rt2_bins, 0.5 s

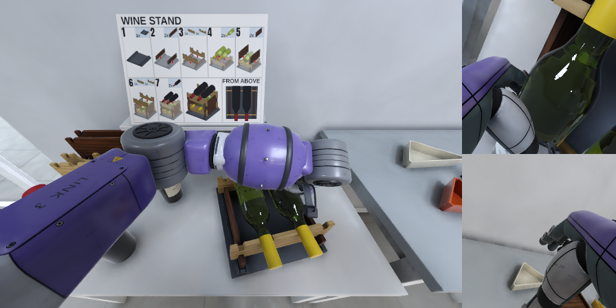R 388 -441 395, 32 -22 -92, 76 -52 39, 96, tips 15 -12 123, 21 106 124, 4 106 125, -13 107 122. L 446 -150 116, 44 52 -73, -17 85 50, 66, tips 15 -7 124, 21 -87 125, 5 -89 125, -12 -87 121. Base. Head 0 43. Camera 172 0 513, 73 0 -68, 0 -100 0

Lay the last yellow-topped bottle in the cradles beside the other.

0 128 128 128 128 128 128 0 128 128 128 128 128 128 128 128 128 128 128 128 128 128 123 128 128 128 118 128 135 131 128 124 129 128 126 129 128 127 128 128 128 128 128 128
